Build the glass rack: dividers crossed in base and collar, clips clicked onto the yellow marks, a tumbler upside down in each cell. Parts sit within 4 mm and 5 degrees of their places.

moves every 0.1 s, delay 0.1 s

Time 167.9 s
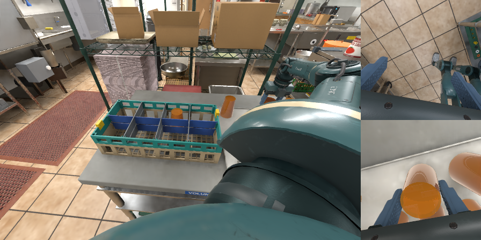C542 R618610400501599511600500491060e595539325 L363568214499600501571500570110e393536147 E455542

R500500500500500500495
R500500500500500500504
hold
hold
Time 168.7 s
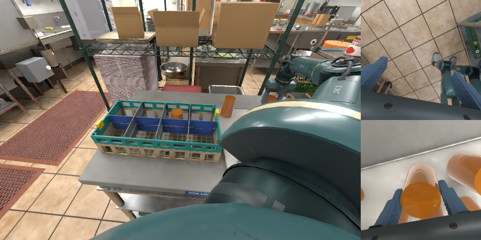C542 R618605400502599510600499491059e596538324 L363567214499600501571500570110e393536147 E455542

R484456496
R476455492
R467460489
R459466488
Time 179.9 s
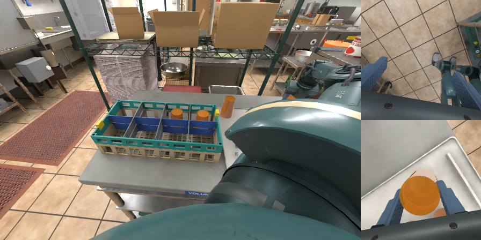C542 R643605398513596526591500458055e599540320 L363568214499600501571500570110e393536147 E455542

R500455499
R500451499
R500453500
R500461501
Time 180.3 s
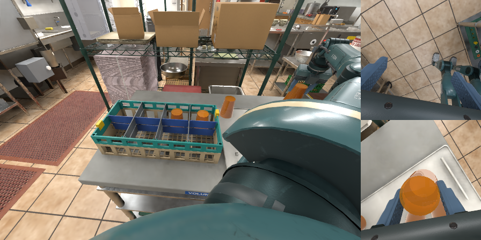C542 R644585398513596527591500458055e600536318 L363568214499600501571500570110e393536147 E455542

R500472500
R499482500
R500491500
hold
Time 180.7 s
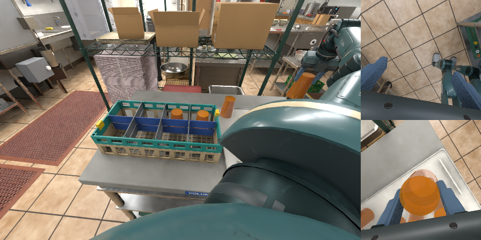C542 R644574398513595527591500458055e599533320 L363568214499600501571500570110e393536147 E455542

hold
R500500500
hold
B502502496
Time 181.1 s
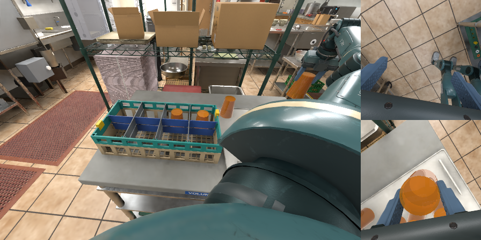C542 R644573398513596527591500458055e598533320 L363568214499600501571500570110e393536147 E455542

B506507484
B513515467
B520522451
B525527441
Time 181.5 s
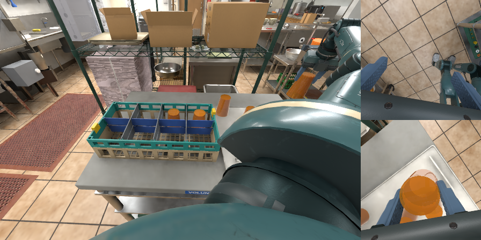C542 R643574398513596527591500458055e598533322 L363568214499600501571500570110e396536145 E455542

B528529435
B528529436
R500500501499500500500 B526527440
B521522450
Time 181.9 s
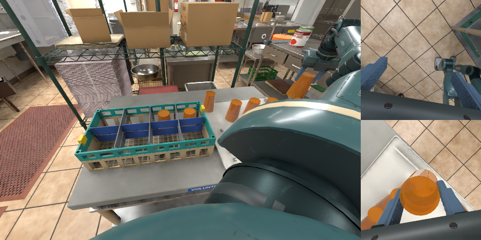C542 R644573398513596527591500458055e598533322 L363568214500600501571500570110e397536145 E455542

R500501500 B514515464
B507508481
hold
hold
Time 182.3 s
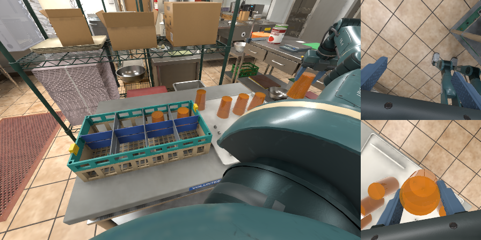C542 R644573398513596526591499458055e598533321 L363568214500600501571500570110e393536147 E455542

hold
hold
hold
E503500
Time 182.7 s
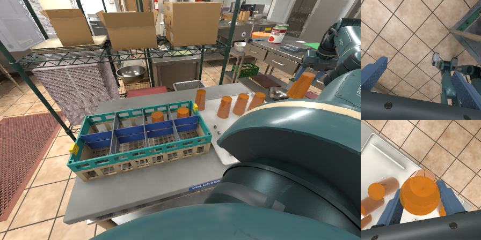C542 R644574399513596526591499458055e598533321 L363568214499600501571500570110e393536147 E455542

E518500
E538500
E549500
E540500
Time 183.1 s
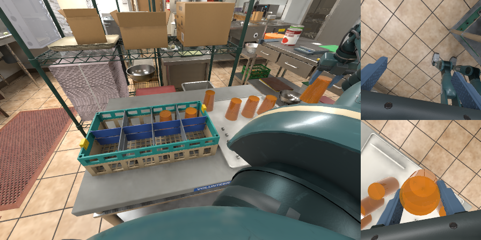C542 R659574385515596525586499450055e606533312 L362568227500600501577500563110e386536157 E461542

hold
hold
hold
hold
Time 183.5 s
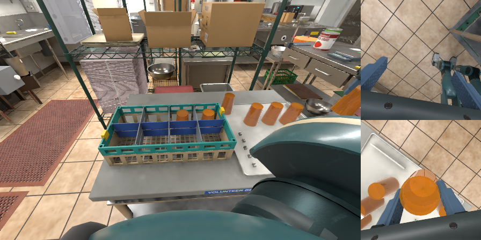C542 R675574367518596523581499441055e614533300 L363568242500600501584500555110e379536170 E467542

hold
hold
R493499500
R485498500500499500500
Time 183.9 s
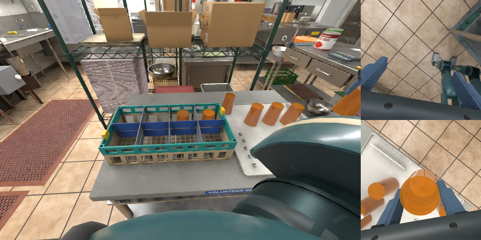C542 R675573366518596523580499441055e614533300 L363568242500600501584500555110e379536170 E467542

R474499499500497500500
R463500498500496500500
R454501498500496501500
R448500498500496501500
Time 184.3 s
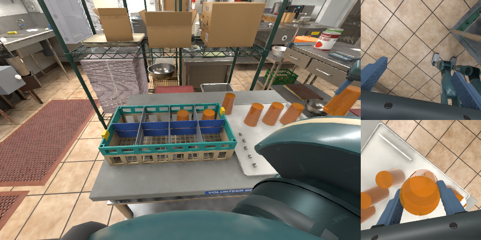C542 R662574366517596523583499444055e619531288 L363568242500600501584500555110e379536170 E467542

R446500498500495500500e505498478
R445499498500495500500
R447499498500495501500
R446499498500495501500
